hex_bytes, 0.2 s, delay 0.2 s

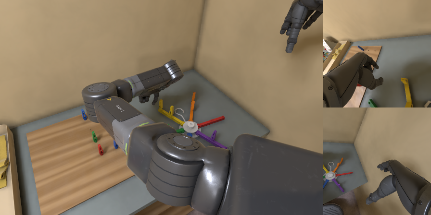R 347 236 526, 0 100 -1, 33 1 94, 96, tips 15 -12 123, 21 106 124, 4 106 125, -13 107 122, -28 104 102. L -37 635 698, 3 100 4, 97 -2 -24, 18, tips 14 -24 124, 15 -70 125, 6 -43 72, -10 -40 64, -22 -40 57. Base. Camera 741, 3 69 72, 100 -4 0

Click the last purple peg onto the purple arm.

8008008008008008000008008008008008008008008008008008008008008008006DD60A7FA8267E24CED1780F803800800800800800800800800800800800800800800800800
